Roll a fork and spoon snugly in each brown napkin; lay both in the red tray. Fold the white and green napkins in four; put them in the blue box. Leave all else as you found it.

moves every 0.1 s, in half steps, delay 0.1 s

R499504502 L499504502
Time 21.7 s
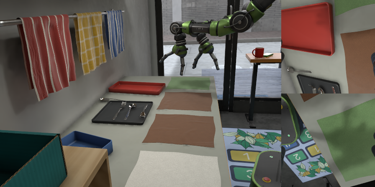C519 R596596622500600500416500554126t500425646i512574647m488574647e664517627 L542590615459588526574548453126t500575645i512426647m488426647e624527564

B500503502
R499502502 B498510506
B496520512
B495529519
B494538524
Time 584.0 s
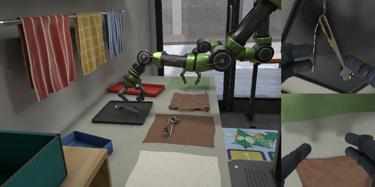C519 R571616615500600500595500468050t500466645i512533647m488533646e674577609 L483615540495599511403498475040t500529629i512472631m488472630e586560517

B533500501
B532500501
B522500500
hold
hold
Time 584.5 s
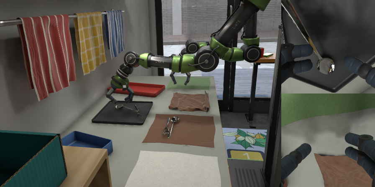C519 R556617619500600499595500468050t500466645i512533647m488533646e659577612 L468616543496599511403499475040t500529629i512472631m488472630e572560521

hold
hold
hold
hold
hold
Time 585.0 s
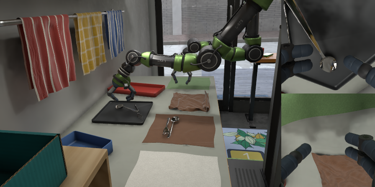C519 R558616618499600500595501468050t500466645i512533647m488533646e660577612 L470614543495599512403498475040t500529629i512472631m488472630e572560521

hold
hold
hold
hold
hold
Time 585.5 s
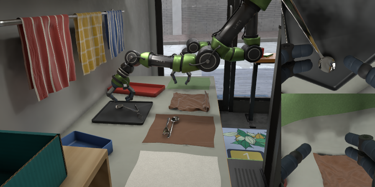C519 R557616619500600500595500468050t500466645i512533647m488533646e660577612 L469615543495599511403498475040t500529629i512472631m488472630e572560521

hold
L505504503498490499500t500499500i500501500
L510508506496482499500t500497499i500503499m500502500
L512512509495474497500t500497500m500503500
L512514509495472497500t500498499i500502499m500501500
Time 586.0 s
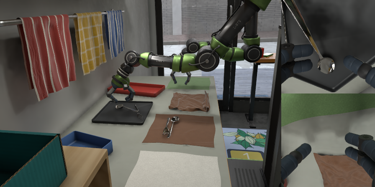C519 R557616619500600500595500468050t500466645i512533647m488533646e660577612 L469616543496599510404499470039t500529629i512473631m488472630e572560521

L512516509493470496500t500498500i500502500m500503500
L512516509493472496500i500501500m500501500
L512516509493472496500t500497500i500502500m500502500
L512514509495472495500t500496501i500504501m500504501
L512514507495470495500t500499500i500501500m500501500
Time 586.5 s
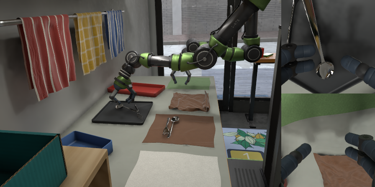C519 R557616619500600500595500468050t500466645i512533647m488533646e660577612 L471619545497600505412500452033t500525629i512476630m488475630e571558525

L512514509493470496500t500498499i500502499m500502499
L512516509493470496500t500499500i500501500m500501500
L512514509493472496500t500497500i500502500m500502500
Lt500497499i500503500m500502500
L507506504498490499500t500500501i500500501m500500501
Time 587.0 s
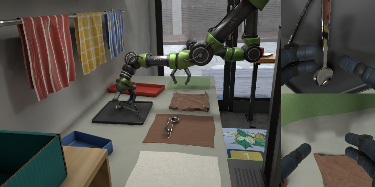C519 R557616619500600500595500468050t500466645i512533647m488533646e660577612 L473622546499600501425500434027t500522629i512478630m488478630e567554529

Lt500498500i500502500m500502500
L502500501t500500501
Lt500499499
Lt500500501
L502504501501500498500m500501500
L500508502505500495500
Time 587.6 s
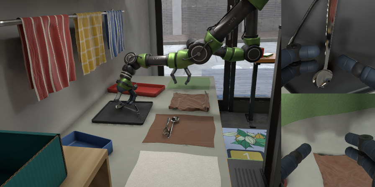C519 R557616619500600500595500468050t500466645i512533647m488533646e660577612 L474622547500600500428500431022t500520629i512481630m488480630e566553529

L500514502508500492500
L499516504512500489500
L499516504512500489500
L499514504512500489500
L501516504512500489500
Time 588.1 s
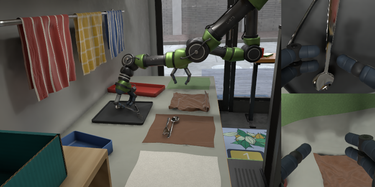C519 R557616619500600500595500468050t500466645i512533647m488533646e660577612 L473625547506600506428508431022t500520630i512481630m488481630e563551529

L499516504512500489500
L501514504510500489500
hold
hold
hold
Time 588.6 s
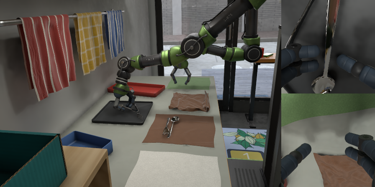C519 R557616619500600500595500468050t500466645i512533647m488533646e660577612 L473628548514598513429519432022t500520630i512481630m488481630e558546529

hold
Lt500495499i500504500m500504500
Li500505500m500505500
Lt500494499
Lt500495500i500505500m500505500
Lt500495500i500505500m500505500
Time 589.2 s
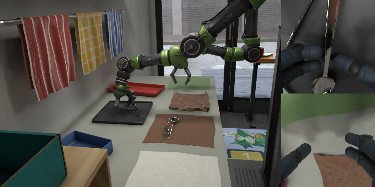C519 R557616619500600500595500468050t500466645i512533647m488533646e660577612 L473628548514598513429519432014t500516629i512485630m488485630e558545529

Lt500496500i500505500
Lt500495500i500505500m500505500
Lt500495500i500505500m500505500
Lt500501500i500499500m500505500
Lt500499499i500501499m500501499
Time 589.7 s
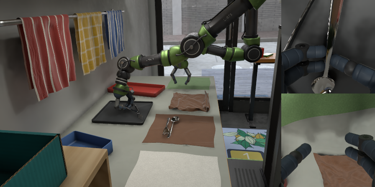C519 R557616619500600500595500468050t500466645i512533647m488533646e660577612 L473628548514598513429519432003t500510630i512490631m488490631e558545529

Lt500497497i500503498m500501498
hold
Lt500496498m500501499
Lt500498499
hold
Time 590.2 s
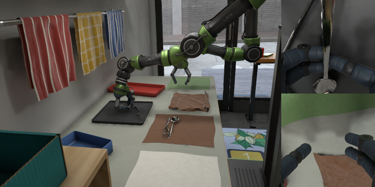C519 R557616619500600500595500468050t500466645i512533647m488533646e660577612 L473628548514598513429519432000t500508628i512493630m488492630e558545529

Lt500499500i500501500
Lm500501500
hold
Li500501500m500502500
L502502501497500503500t500499500
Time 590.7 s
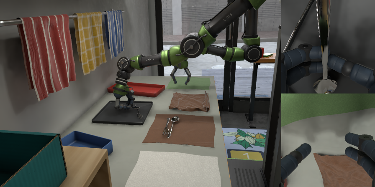C519 R557616619500600500595500468050t500466645i512533647m488533646e660577612 L473628548514598513429519432000t500506627i512494630m488493630e558545529

L502504501492500508500
L502506501489500513500i500501500
L502508501485500516500t500499500
L502510501485500516500m500501500
L502510501485500516500
